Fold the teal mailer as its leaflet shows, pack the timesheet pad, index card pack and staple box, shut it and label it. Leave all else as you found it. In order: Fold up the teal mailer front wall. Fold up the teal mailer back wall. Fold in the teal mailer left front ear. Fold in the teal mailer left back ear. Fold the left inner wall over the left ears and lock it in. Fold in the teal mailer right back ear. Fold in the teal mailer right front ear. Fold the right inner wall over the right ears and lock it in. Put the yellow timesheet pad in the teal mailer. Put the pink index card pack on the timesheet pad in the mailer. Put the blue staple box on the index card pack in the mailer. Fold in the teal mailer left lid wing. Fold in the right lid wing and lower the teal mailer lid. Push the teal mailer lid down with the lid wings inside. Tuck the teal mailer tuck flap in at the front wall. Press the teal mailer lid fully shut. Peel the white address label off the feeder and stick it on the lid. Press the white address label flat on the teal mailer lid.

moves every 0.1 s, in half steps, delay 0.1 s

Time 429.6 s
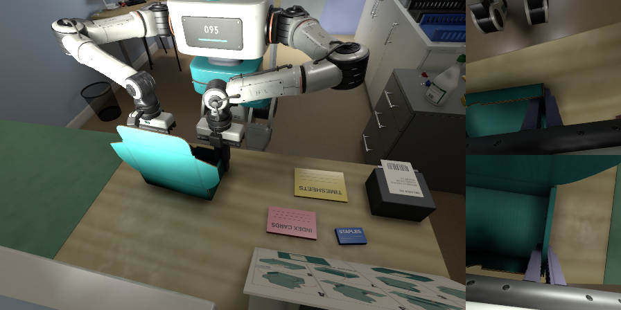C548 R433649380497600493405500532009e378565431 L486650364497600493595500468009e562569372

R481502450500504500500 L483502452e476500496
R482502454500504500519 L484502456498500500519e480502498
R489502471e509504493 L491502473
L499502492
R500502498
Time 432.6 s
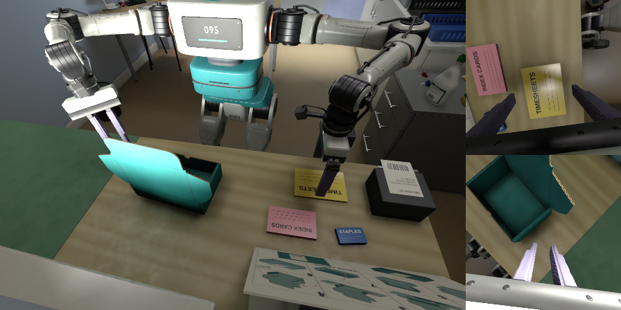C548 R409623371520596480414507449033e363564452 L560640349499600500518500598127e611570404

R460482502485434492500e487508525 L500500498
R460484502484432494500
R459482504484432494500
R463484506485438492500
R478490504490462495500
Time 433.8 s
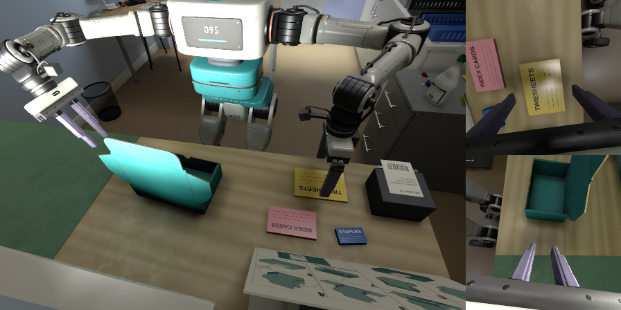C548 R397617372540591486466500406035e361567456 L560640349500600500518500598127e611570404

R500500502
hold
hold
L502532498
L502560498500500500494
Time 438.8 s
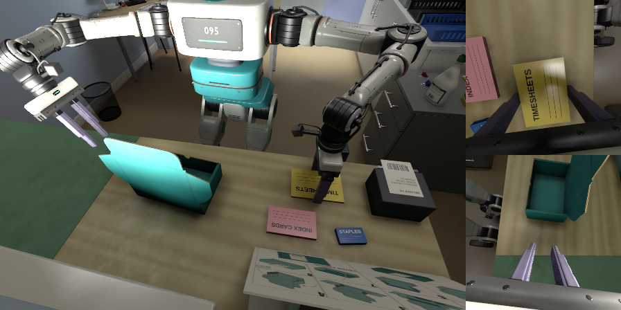C548 R397617372540591486466500406035e361568456 L558652348500600500518500598104e609573402

L496430500e502476504
L478424500e493480491
L456438496500502500500e480482476
L423454488500506500500e457478451
L395466484500508500500e436476435
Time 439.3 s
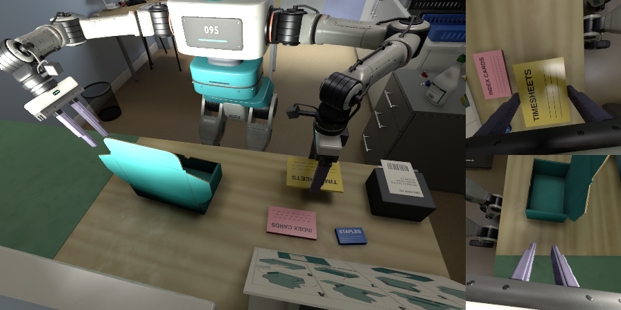C548 R397617372540591486466500406035e361567456 L548635347500600500520500598104e604567396

L381472482500510500500e422472432
L379474482500510500500e416472437
L381474486500510500500e409478443
L381478488500508502500e406482451
L386486497500506502500e411486461
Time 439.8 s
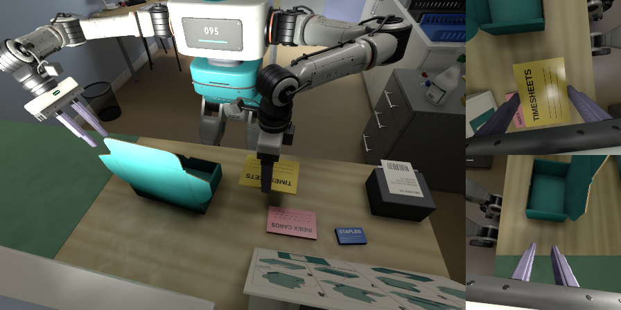C548 R397617372540591486466500406035e361568456 L514627343501600501529499596104e579560379

L391494507498504502500e415490469
L394502516498502502500e416494476
L396506520500502502500e417496482
L397508524
L397510524
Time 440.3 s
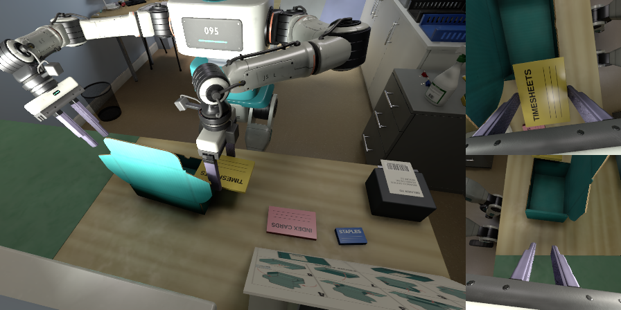C548 R397617372540591486466500406035e361568456 L484628347500600500531500595104e555559373

L395510524
L397510524
L397508524498502500500e402504510
L403508523e408504517
L440504514e446504513
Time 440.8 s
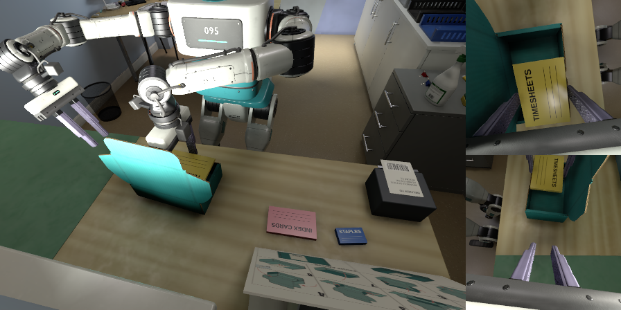C548 R397617372540591486466500406035e361567456 L456631354501600500532500595104e528561374

L482502502500500502500e487498505
L502498498e506498499
Le506500499
hold
L500500500
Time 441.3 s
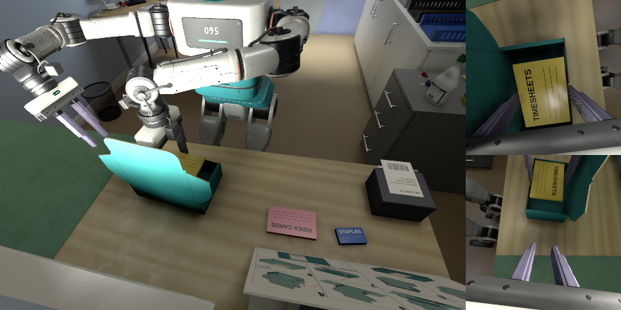C548 R397617372540591486466500406035e361568456 L454631355500600500532500595104e526561375

L500504498
L497532492
L495560487500502500500
L497572492
L500570496
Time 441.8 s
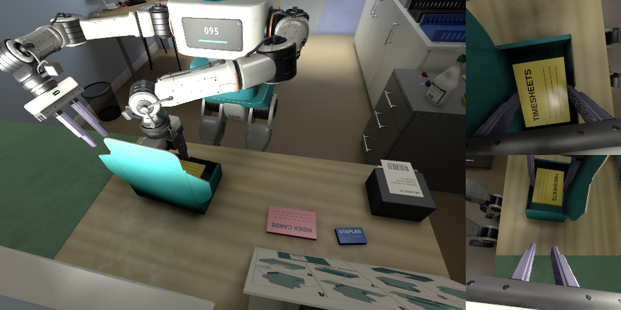C548 R397617372540591486466500406035e361568456 L453642353501600500533500595104e524567374

L500554498e498522500
L500536500500500500510
L498516500500500500504
hold
hold
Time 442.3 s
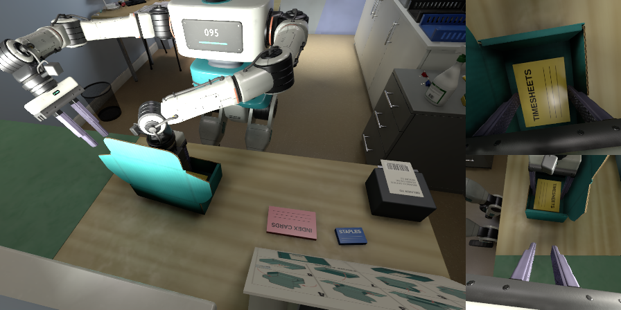C548 R397617372540591485466500406035e361568456 L453651352500600500532500595113e523571374

hold
hold
hold
hold
hold
L502458502
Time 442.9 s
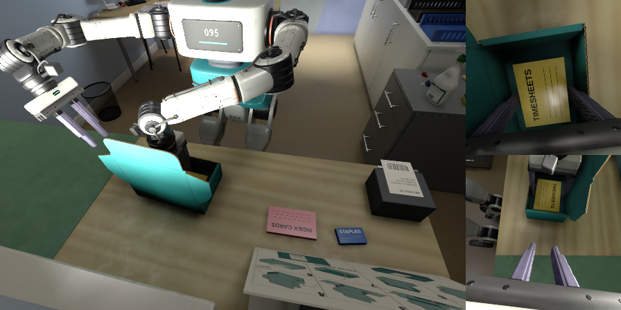C548 R397617372540591486466500406035e361568456 L453651353500600500532500595108e524571374

L504418504
L510406503
L526418501e528450501
L563440492
L598464486500500500496
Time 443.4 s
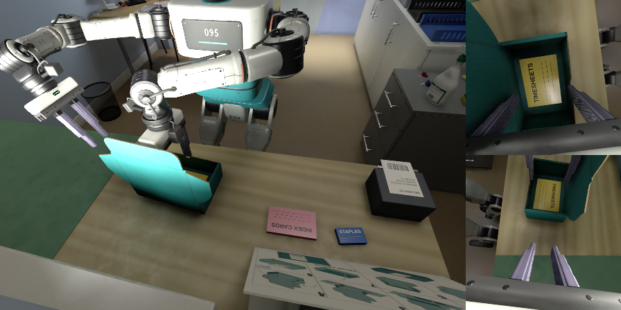C548 R397617372540591486466500406035e361568456 L460630353500600500533500595108e532560374

L615482479
L617494475502500500492e607496498
L617498473e602498506
L617502471e595504511
L612508465500498498500e587510517
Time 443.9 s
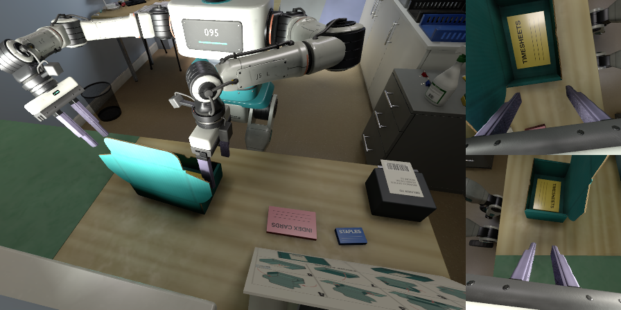C548 R397617372540591486466500406035e361568456 L493627345499600500533500595100e563559374

L603514458500496498500e571512517
L593522449500492498500
L586528440500490498497
L583532436500490498500
L581532436500490500500
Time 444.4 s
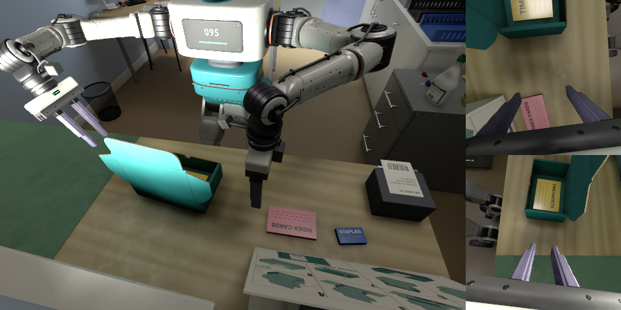C548 R397617372540591486466500406035e361568456 L519634331500600500526500597100e577564378

L581532436498488500500e518516506
L574530439498488500500e508508503
L546518462e502504500
Le502504500
hold
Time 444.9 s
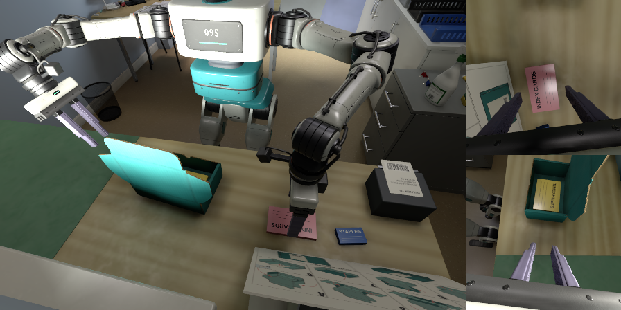C548 R397617372540591486466500406035e361568456 L534640319499600500519500598097e579567378

hold
L500532498
L502560498500500500495
L502558498
L500538498
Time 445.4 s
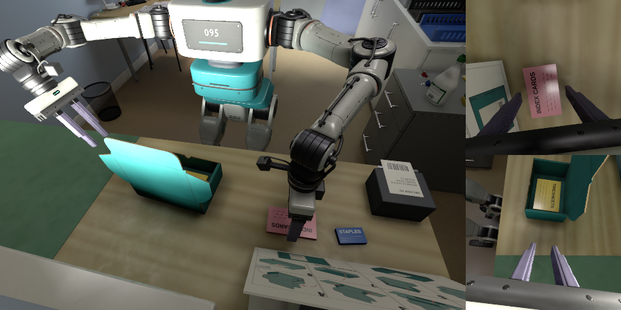C548 R397617372540591486466500406035e361569456 L534649318500600500519500598097e579571378

L498520500
hold
hold
L500498502500500500480
hold
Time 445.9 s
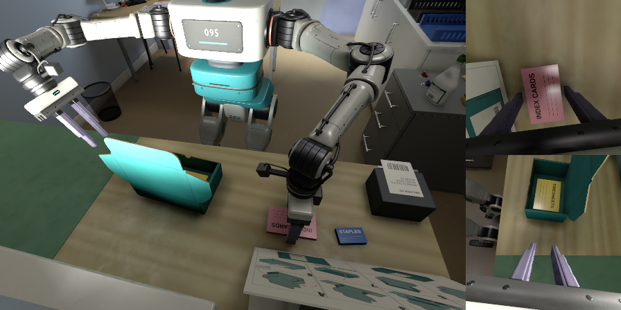C548 R397617372540591486466500406035e361569456 L534652318500600500519500598075e579573377

hold
hold
L500500498500500500496
hold
L500500500
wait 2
L500464500
